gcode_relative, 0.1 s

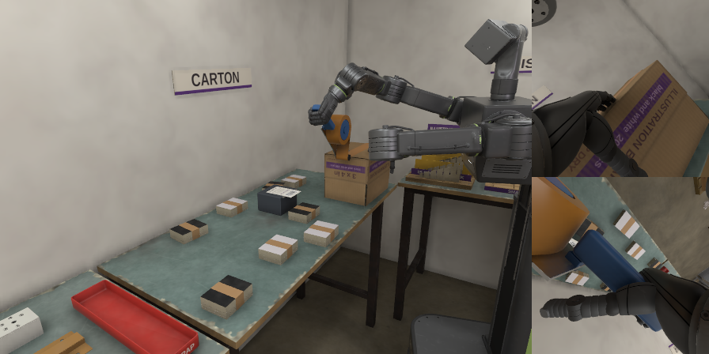R 635 86 364, 95 -12 -28, -15 61 -78, 32, tips 78 -17 73, 16 28 66, 5 28 66, -7 23 64, -17 23 64. L 381 -171 161, 39 -36 -85, -60 59 -53, 81, tips 13 21 98, 18 -103 96, 4 -104 97, -10 -101 95, -23 -97 79. Base. Camera 402 1220 531, 31 -90 -30, -95 -31 -4

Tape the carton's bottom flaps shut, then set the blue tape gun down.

T1 G91 G1 X0.0 Y0.0 Z0.0 A0.0 B0.0 C0.0 S32.7
T1 M100 (thumb) -3.0 -1.0 3.0
T2 G91 G1 X-0.2 Y0.3 Z0.1
T2 M100 (middle) 0.1 1.4 0.1
